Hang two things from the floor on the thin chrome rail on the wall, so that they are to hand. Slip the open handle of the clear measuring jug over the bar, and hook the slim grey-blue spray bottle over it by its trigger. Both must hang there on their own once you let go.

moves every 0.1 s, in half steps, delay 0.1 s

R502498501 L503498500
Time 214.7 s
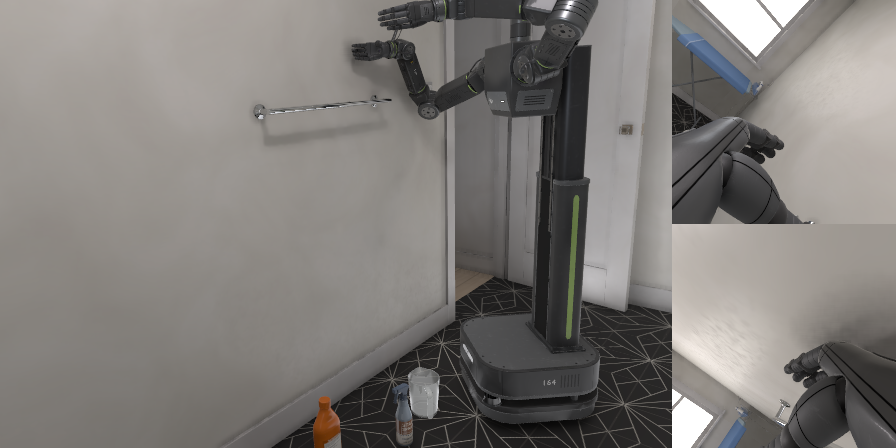C515 R531464722469497405405505531080t513490603i518589604m503590605r489590602l476588586e600521793 L540453618415506552551487585080t513510603i518411604m503411605r489410602l476412586e642466566

L503500500
L502506494494500498500
R504500501 L501520481485498494500
L498538466473498490500e513516492
L497558450462498484500e520524490
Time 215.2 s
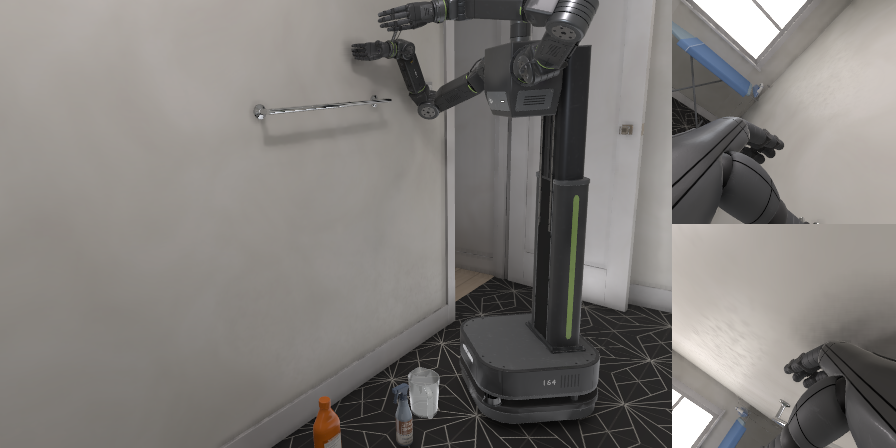C515 R531464723469497405405505531080t513490603i518589604m503590605r489590602l476588586e600521793 L540455617415510551551490586080t513510603i518411604m503411605r489410602l476412586e642467566

L498580439453500480500e524534488
L498602432443502473500e523546485
L500624433434508469500e521558485
L501646441427516461500e518564486
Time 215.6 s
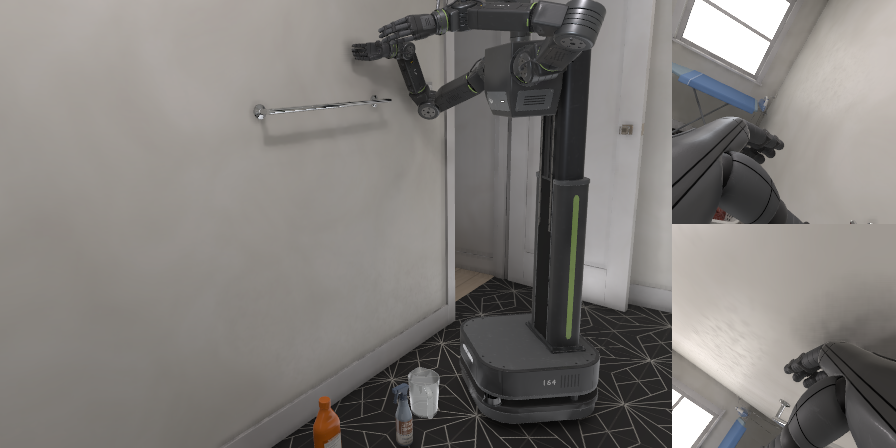C515 R531464722469497405405505531080t513490603i518589604m503590605r489590602l476588586e600521793 L539469606418534546551508586080t513510603i518411604m503411605r489410602l476412586e646473564

R502498501 L504666454422526458500e510572490
L507680473419536455500e502578491
L510690497414548454500e493584492
L512694524412562458500e483584500
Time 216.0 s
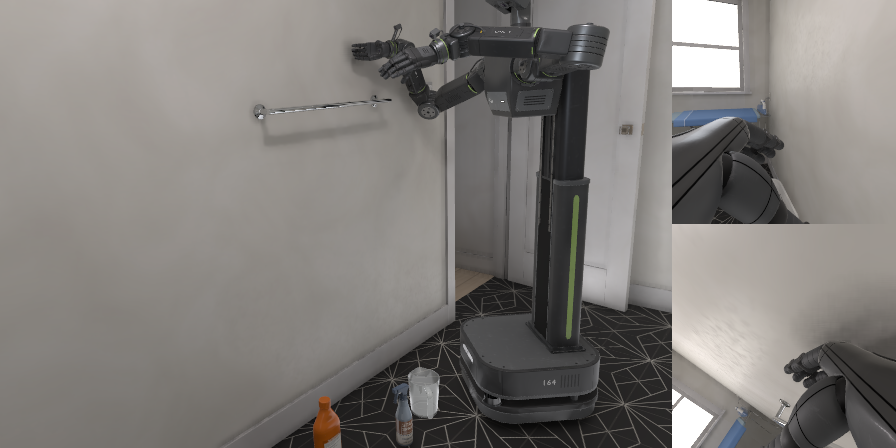C515 R531463722469498405405505531080t513490603i518589604m503590605r489590602l476588586e600521793 L540498598436569534567530568080t513510603i518411604m503411605r489410602l476412586e648486562

L515694553412574460500e472584504
L518684577413584466500e460586510
L518668597413594473500e448584517
L521652610417598481500e443572520
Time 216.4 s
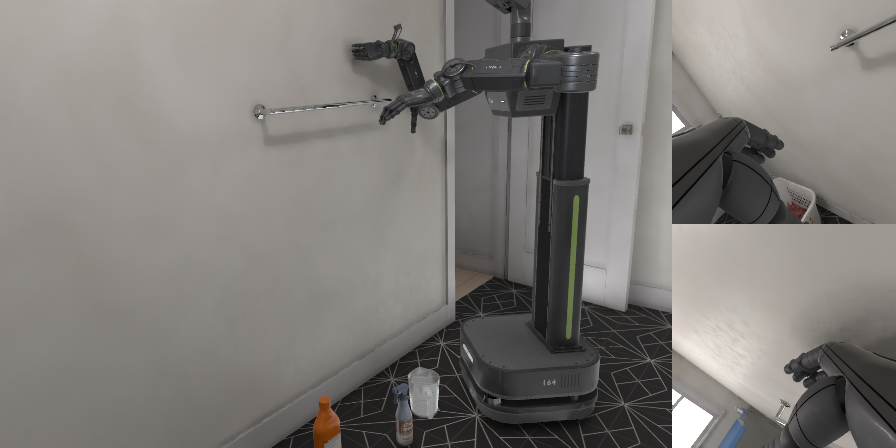C515 R531463722469498405405505531080t513490603i518589604m503590605r489590602l476588586e600521793 L542530606463592513592535517080t513510603i518411604m503411605r489410602l476412586e645499562

L523634614422600488500e439558522
L526614613428598494500e438546524
L526596606434594499500e439538525
L526578593440586503500e443524523
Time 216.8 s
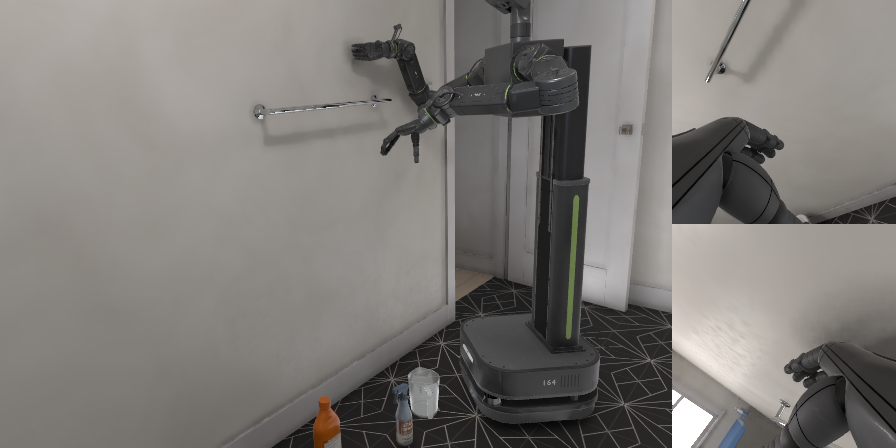C515 R531463722468498405405505531080t513490603i518589604m503590605r489590602l476588586e600521793 L546552623470595488585521452080t513510603i518411604m503411605r489410602l476412586e635510565

L524562579451576506500e453518520
L521548563461562506500e460512518
L516534546472546504500e469510515
L511520528482530504500e480506510
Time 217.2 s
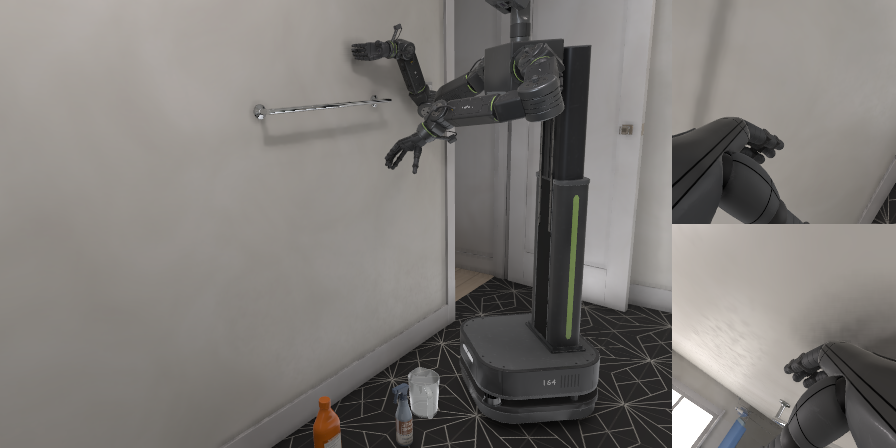C515 R531464723469497405405505531080t513490603i518589604m503590605r489590602l476588586e600521793 L549563636459588477556505418080t513510603i518411604m503411605r489410602l476412586e627513569

L507510515e488502506
hold
L503500502498502499500
hold
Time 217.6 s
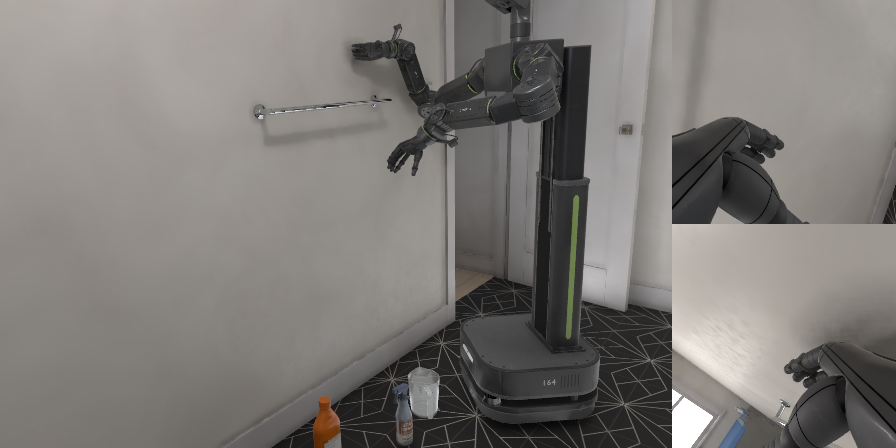C515 R531463723469497405405505531080t513490603i518589604m503590605r489590602l476588586e600521793 L550565638456587476548500412080t513510603i518411604m503411605r489410602l476412586e625514570

hold
hold
R504500498500498500500
R509504487500494500500
R518510466498482499500
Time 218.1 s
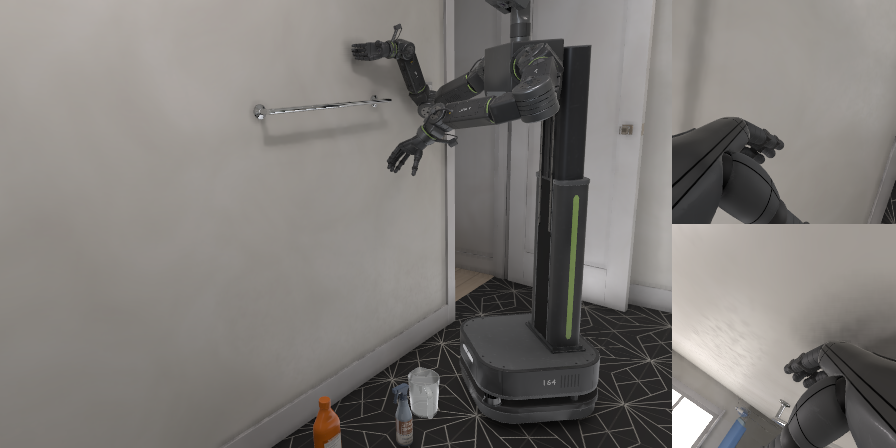C515 R531463722469497405405505531080t513490603i518589604m503590605r489590602l476588586e600521793 L550565638456587476548500412080t513510603i518411604m503411605r489410602l476412586e624514570

R532518439495468496500e496502495
R546526414492454491500e495504494
R564532396487442488500e493504490
R581534386477432483500e492508487
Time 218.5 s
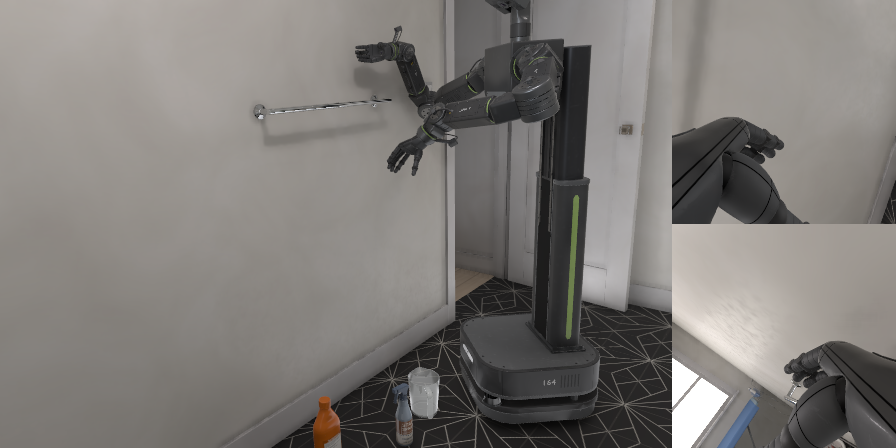C515 R536466714483496402402507517080t513490603i518589604m503590605r489590602l476588586e599522793 L550565638456587476548500412080t513510603i518411604m503411605r489410602l476412586e624514570

R595532384469426477500e492510484
R601528390460424470500e492510484
R597524402451428459500e491510481
R580520418445436447500e491512481
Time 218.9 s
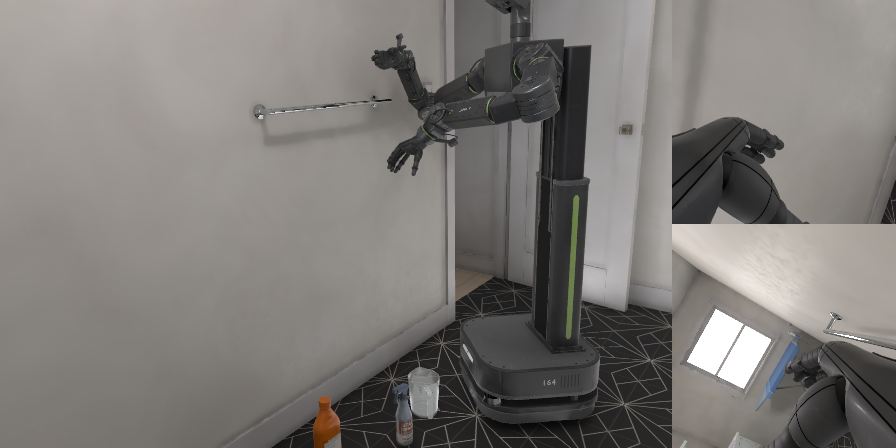C515 R551471695521480404405518475080t513490603i518589604m503590605r489590602l476588586e598523790 L550565638456587476548500412080t513510603i518411604m503411605r489410602l476412586e624514570

R557524430443450433500e491514478
R527536440445464420500e491516476
R499558444453480408500e492518477
R476590445467494399500
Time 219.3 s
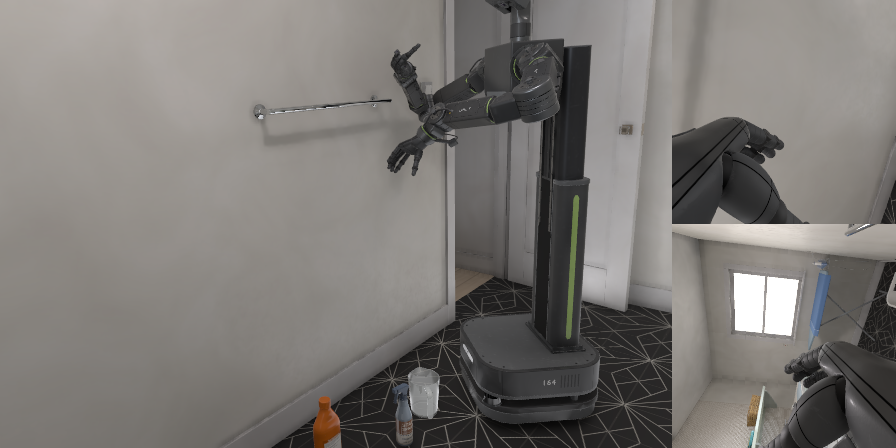C515 R562474682536442427427532439080t513490603i518589604m503590605r489590602l476588586e597525787 L550565638456587476548500412080t513510603i518411604m503411605r489410602l476412586e624514570

R465626442487506393500e494514478
R468660442505512392500e493510482
R481690444523514395500e493506485
R501708451538512401500e495506486
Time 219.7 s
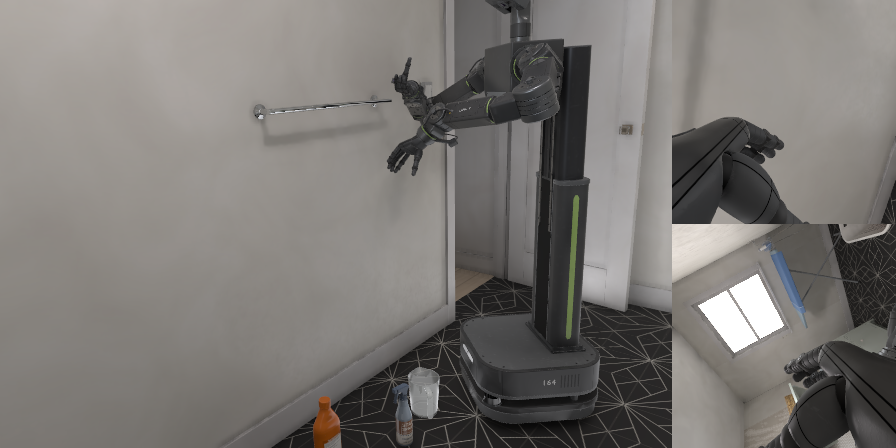C515 R556491673495422437454557432080t513490603i518589604m503590605r489590602l476588586e596529783 L550565638456587476548500412080t513510603i518411604m503411605r489410602l476412586e624514570

R524712461546506410500e494502488
R545700473551502421500e493500490
R558680485550498432500e493498490
R564650495546496444500e493498492 L502498501
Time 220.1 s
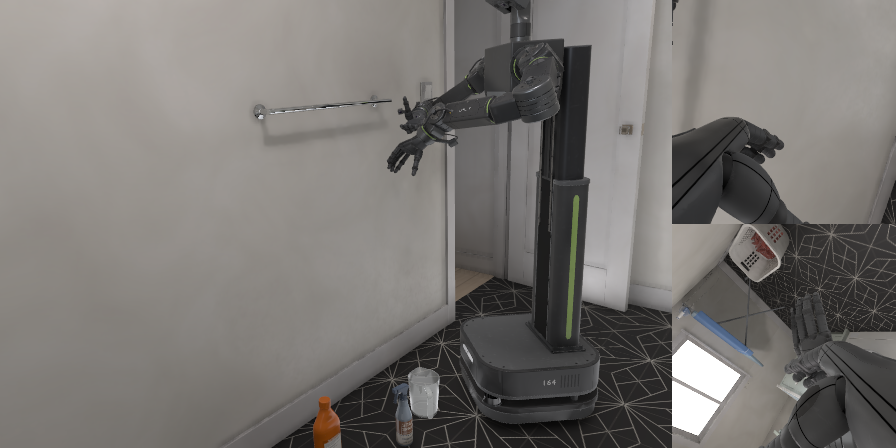C515 R557530665454456423494588453080t513490603i518589604m503590605r489590602l476588586e596531781 L550565638456587476548500412080t513510603i518411604m503411605r489410602l476412586e624514570

R557616500538494456500e493498492
R545580503528494469500
R528546503
hold
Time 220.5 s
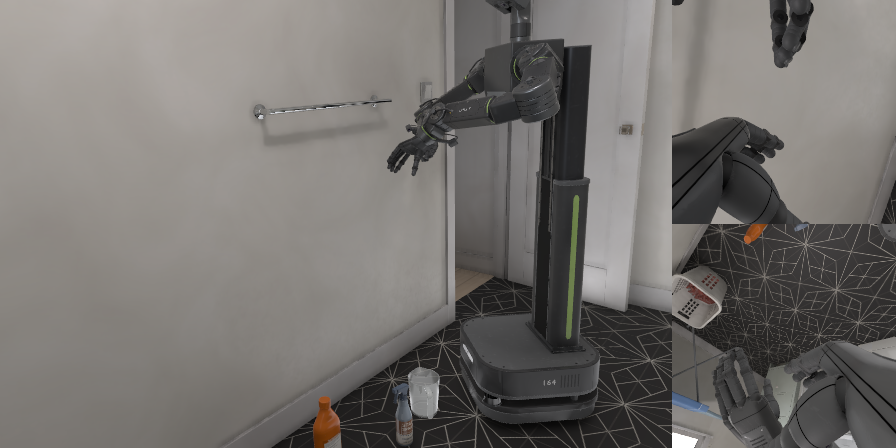C515 R565549664449482416516594470080t513490603i518589604m503590605r489590602l476588586e596531780 L550565638456587476548500412080t513510603i518411604m503411605r489410602l476412586e624514570

hold
hold
hold
hold
R503498502
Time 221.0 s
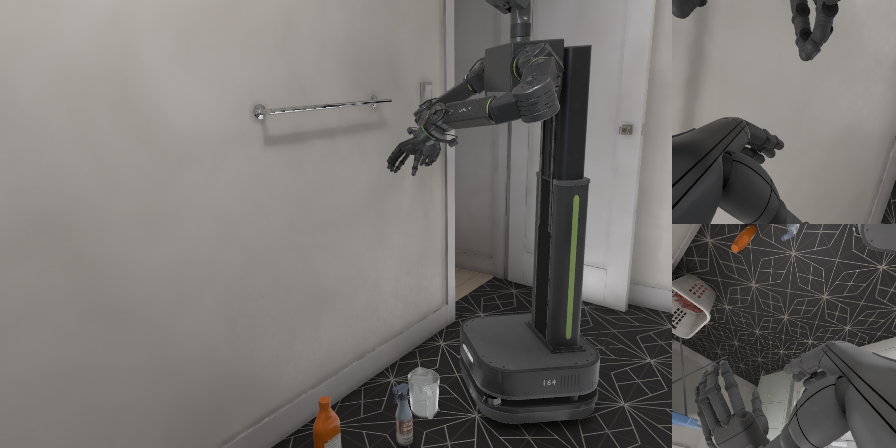C515 R566551664449486415519594473080t513490603i518589604m503590605r489590602l476588586e595531780 L550565638456587476548500412080t513510603i518411604m503411605r489410602l476412586e624514570

hold
R505496504
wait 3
R502500501
R502504501 L502502501
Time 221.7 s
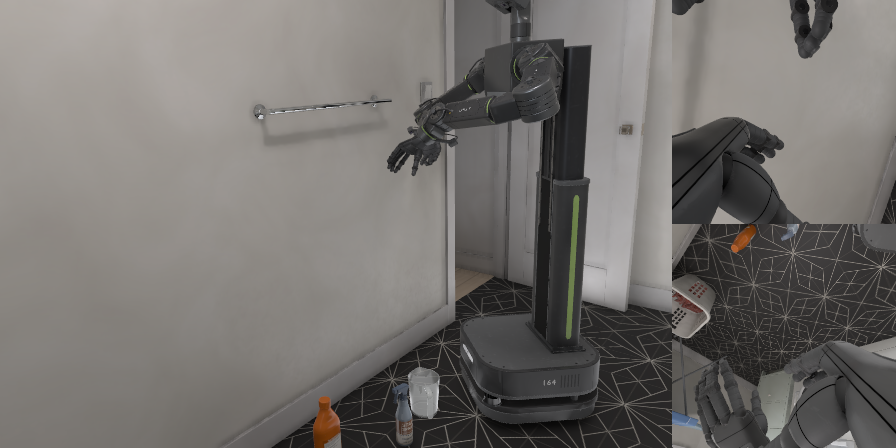C515 R567551665449486415519594473080t513490603i518589604m503590605r489590602l476588586e595531780 L550565638456587476548500412080t513510603i518411604m503411605r489410602l476412586e624514570

R502512501e498510499 L502510501e500512500
R502520501e498522499 L502520501e500522500
R502530501e498534499 L502532501e500534500
R502540501e498542499 L502540501e500544500
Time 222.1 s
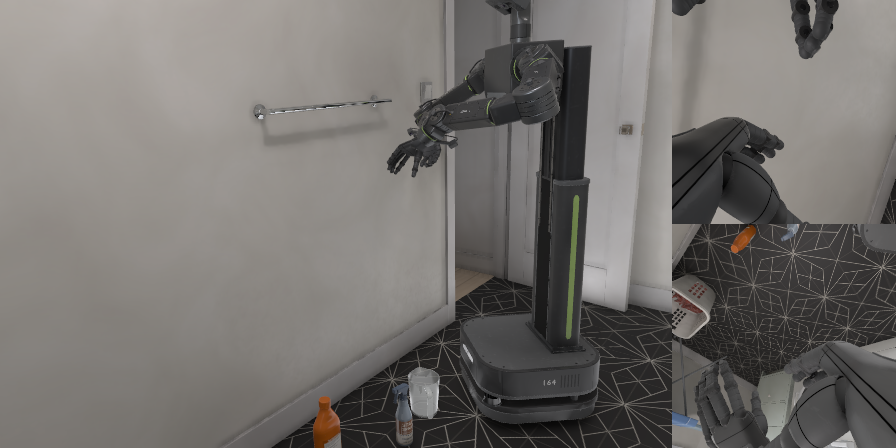C515 R567553665449486415519594473080t513490603i518589604m503590605r489590602l476588586e595532780 L550566638456587476548500412080t513510603i518411604m503411605r489410602l476412586e624515570

R502550501e500550500 L503550502e499552502
R502560501e501556498 L503560502e499558502
R503564502e503558500 L503562502e499558502
R503562502e501556498 L502562501e499558502
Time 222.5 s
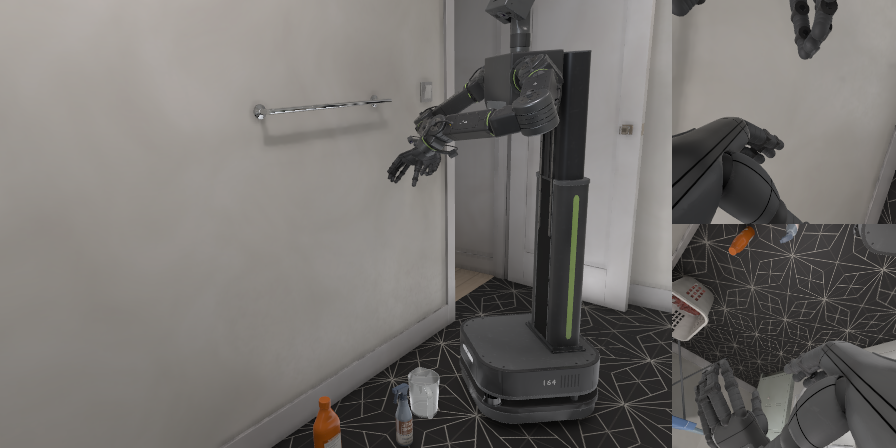C515 R566562665449486415519594473080t513490603i518589604m503590605r489590602l476588586e596543780 L550576638456587476548500412080t513510603i518411604m503411605r489410602l476412586e624526570

R503556502e500554500 L502556501e499556502
R502554501e498554499 L502554501e499556502
R502554501e498554499 L502554501e500556500
R502552501e498554499 L502552501e500554500
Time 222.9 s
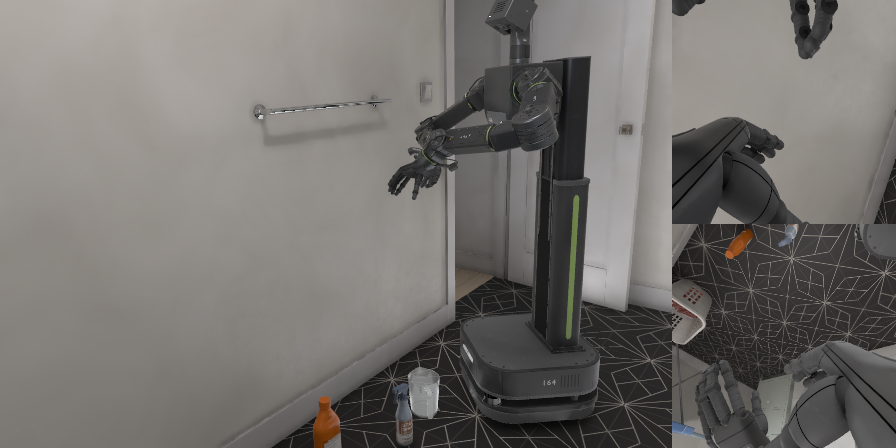C515 R567571665449486415519594473080t513490603i518589604m503590605r489590602l476588586e596550780 L550584638456587476548500412080t513510603i518411604m503411605r489410602l476412586e624533570

R502552501e498554499 L502552501e500554500
R502550501e498552499 L502550501e500554500
R503554502e500554500 L502554501e500554500
R503552502e498552499 L502552501e500554500
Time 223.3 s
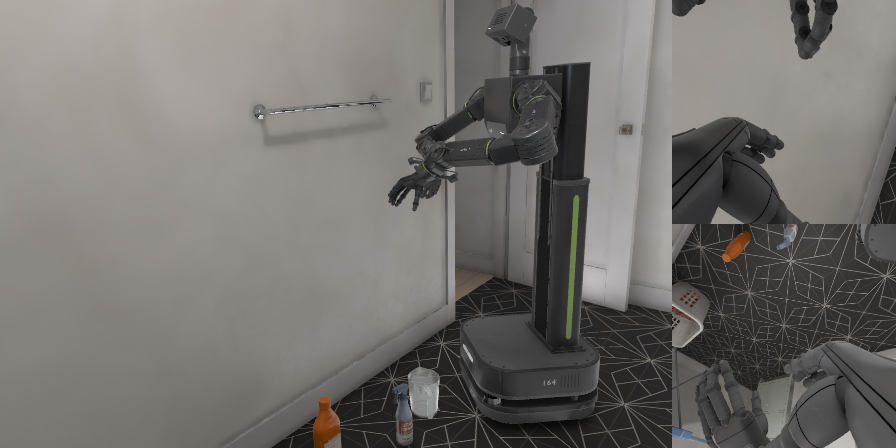C515 R566580665449486415519594473080t513490603i518589604m503590605r489590602l476588586e596559780 L550593638456587476548500412080t513510603i518411604m503411605r489410602l476412586e624542570

R502552501e498552499 L502552501e500554500
R502550501e498552499 L502550501e500552500
R502552501e498554499 L502552501e500554500
R502552501e498554499 L502552501e500554500
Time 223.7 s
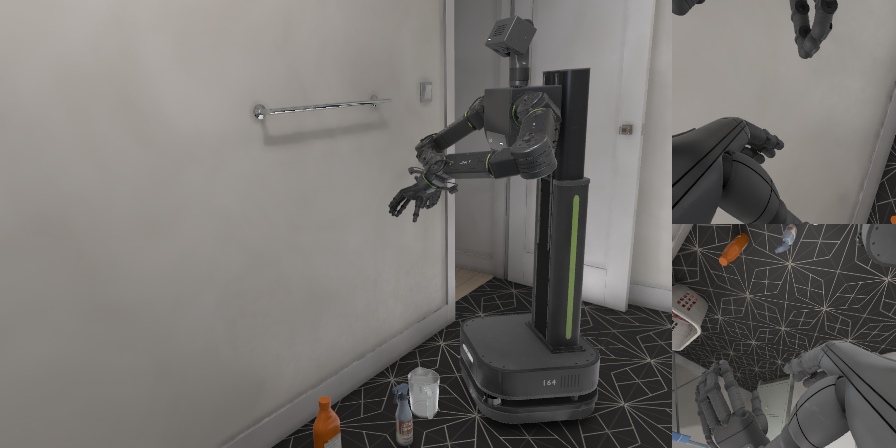C515 R566589665449486415519594473080t513490603i518589604m503590605r489590602l476588586e596568780 L550602638456587476548500412080t513510603i518411604m503411605r489410602l476412586e624550571

R502554501e498554499 L502554501e500556500
R502552501e498554499 L502552501e500554500
R502554501e498554499 L502554501e500556500
R502554501e498554499 L502554501e500556500
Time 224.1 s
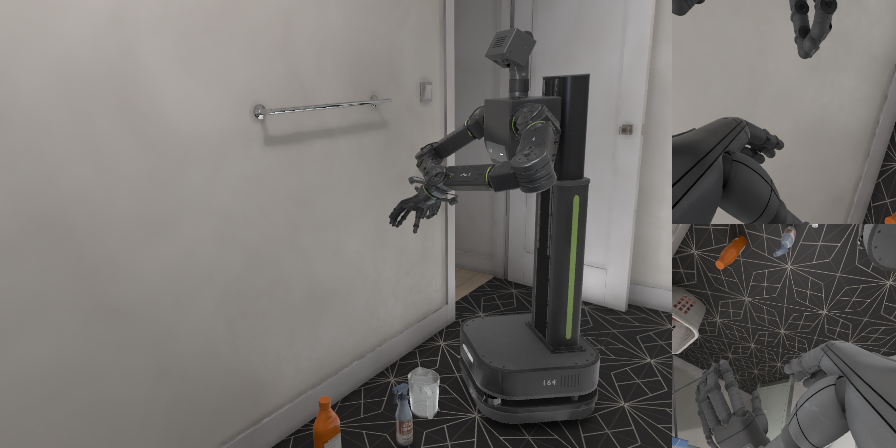C515 R566598665449486415519594473080t513490603i518589604m503590605r489590602l476588586e596577780 L550611638456587476548500412080t513510603i518411604m503411605r489410602l476412586e624559570

R502554501e498554499 L502554501e500556500
R502556501e500556500 L502554501e500556500
R502554501e500554500 L502552501e500554500
R502550501e498552499 L502550501e500552500
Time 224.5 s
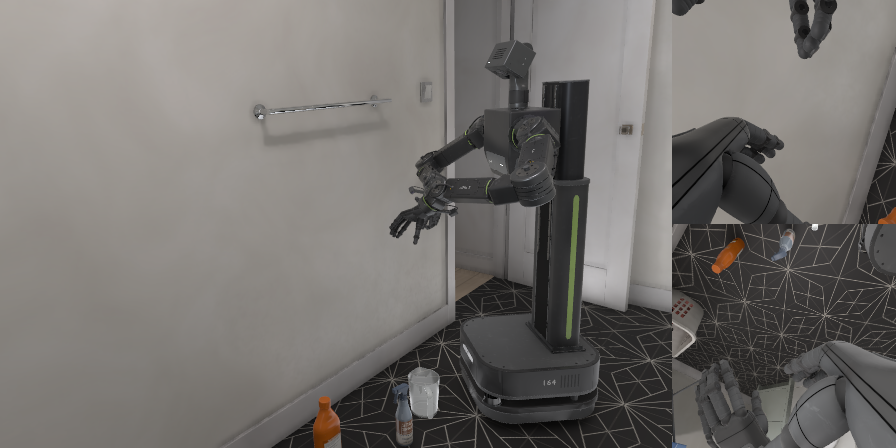C515 R566607665449486415519594473080t513490603i518589604m503590605r489590602l476588586e596586780 L550620638456587476548500412080t513510603i518411604m503411605r489410602l476412586e624569570

R502550501e498552499 L502550501e500552500
R502552501e498552499 L502552501e500554500
R502552501e498554499 L502552501e500554500
R502550501e498554499 L502550501e500554500
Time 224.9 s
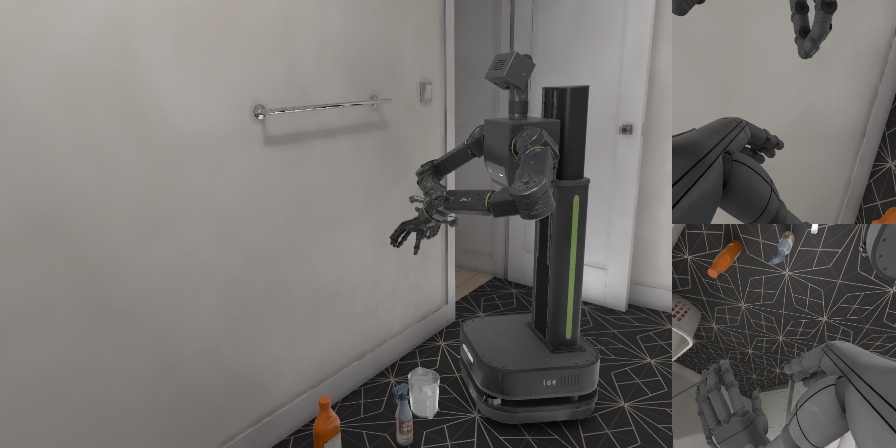C515 R566616665449486415519594473080t513490603i518589604m503590605r489590602l476588586e596594780 L550629638456587476548500412080t513510603i518411604m503411605r489410602l476412586e624577570

R502546501e497550500 L502546501e498552499
R502538501e496544499 L502538501e498546499
R502528501e496534499 L502528501e498534499
R502516501 L502516501e500524500
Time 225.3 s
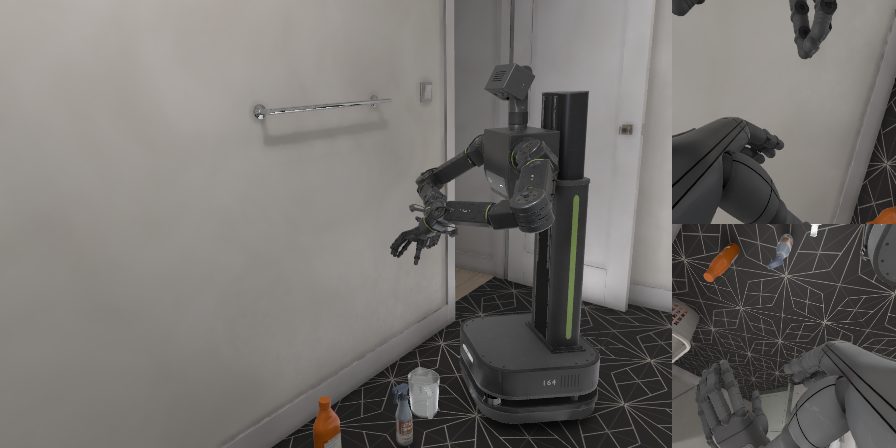C515 R566624665449486415519594473080t513490603i518589604m503590605r489590602l476588586e595603780 L550637638457587476548500412080t513510603i518411604m503411605r489410602l476412586e624586570

Le500510500
hold
hold
hold
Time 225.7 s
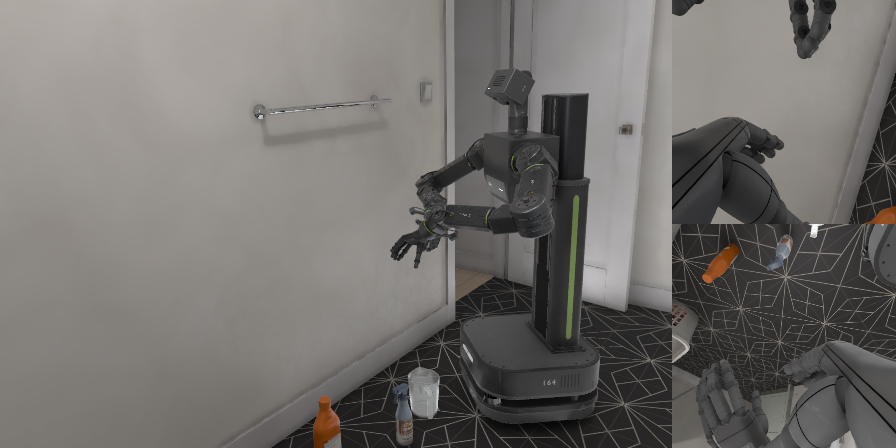C515 R566626665449486415519594473080t513490603i518589604m503590605r489590602l476588586e595605780 L550639638456587476548500412080t513510603i518411604m503411605r489410602l476412586e624588570

hold
R502502501501500498500
R504510498505500496500
R509532492515498486500
R519564484532496476500
R531598485553492465500
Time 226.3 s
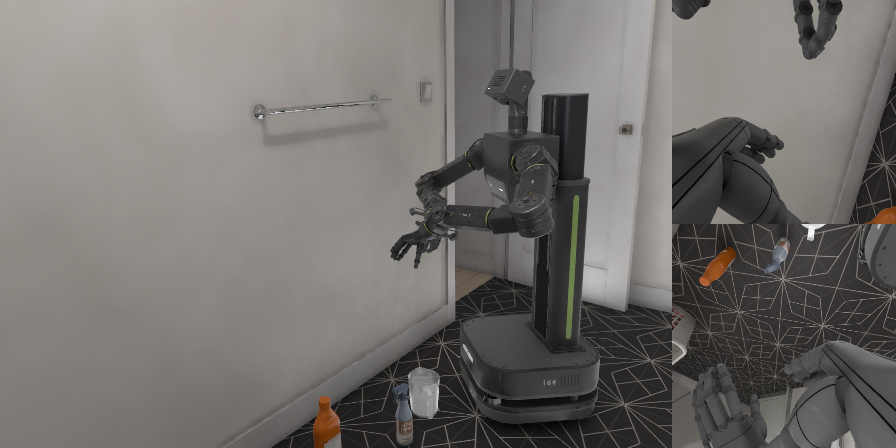C515 R567628664449490415522595476080t513490603i518589604m503590605r489590602l476588586e594605779 L550639638456587476548500412080t513510603i518411604m503411605r489410602l476412586e624588570

R543626499576488454500
R551636525596486451500e428432402
R552626561611486450500e429416391
R543602594619488456500e435402385
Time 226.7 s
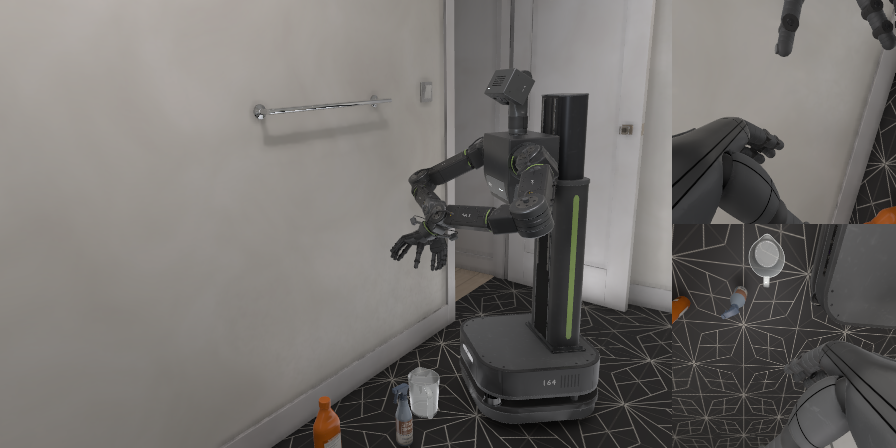C515 R573648663456532416544589512080t513489603i518589604m503590605r489590602l476588586e585598768 L550639638456587476548500412080t513510603i518411604m503411605r489410602l476412586e624588570

R529566613617490462500e449400388
R515530615605494468500e463406401
R503502601587500477500e477422416
R498490573562502483500e488446439
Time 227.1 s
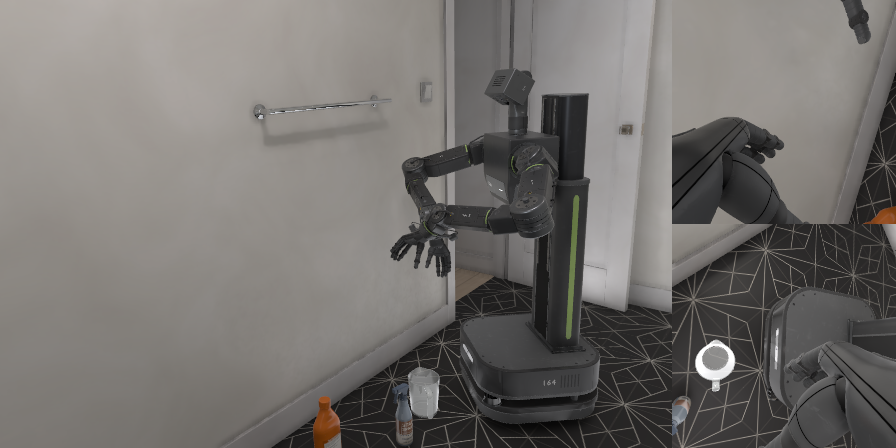C515 R579663680474584452558553562080t513489603i518589604m503590605r489590602l476588586e576583751 L550639638456587476548500412080t513510603i518411604m503411605r489410602l476412586e624588570

R498490543537502490500e494468464
hold
hold
hold
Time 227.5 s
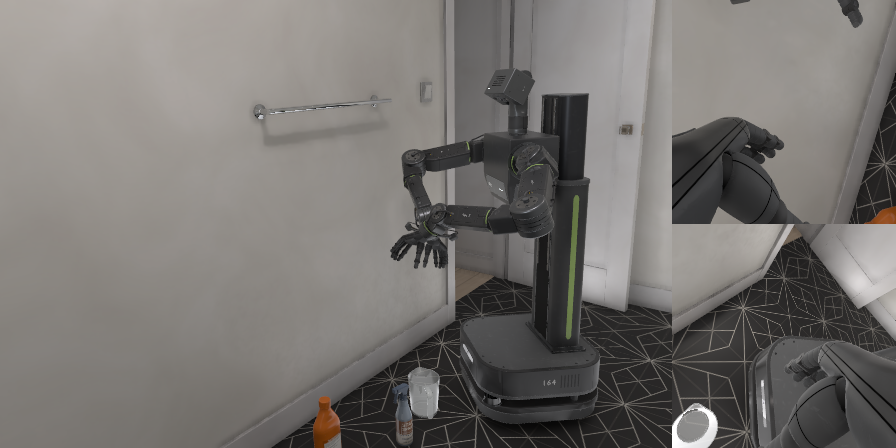C515 R579663690481595477562530573080t513489603i518589604m503590605r489590602l476588586e574576744 L550639638456587476548500412080t513510603i518411604m503411605r489410602l476412586e624588570

hold
R502500501
R502504501e500506500 L502504501e500506500
R502512501e500514500 L502512501e500514500
R502522501e500524500 L502522501e500526500
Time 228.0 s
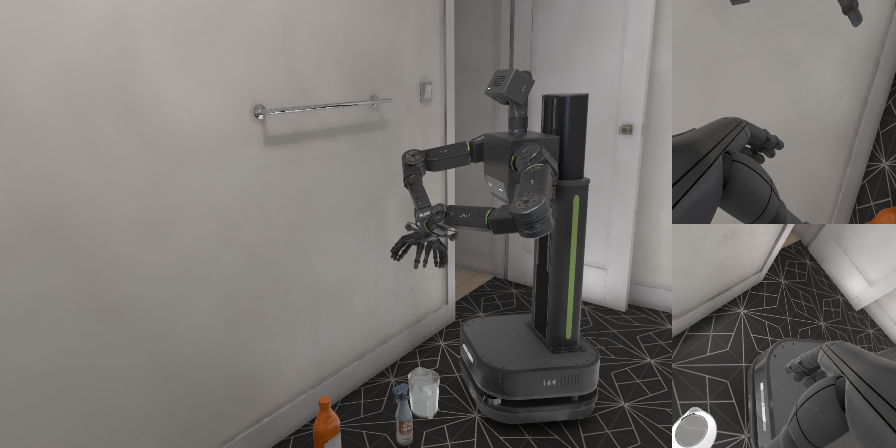C515 R579663691481596478562529573080t513489603i518589604m503590605r489590602l476588586e574576743 L550640638456587476548500412080t513510603i518411604m503411605r489410602l476412586e624589570

R502534501e500534500 L500532503e497536500
R502544501e500544500 L500542503e497546500
R502554501e500554500 L502552501e499552502
R500562500e501560498 L502562501e500556503
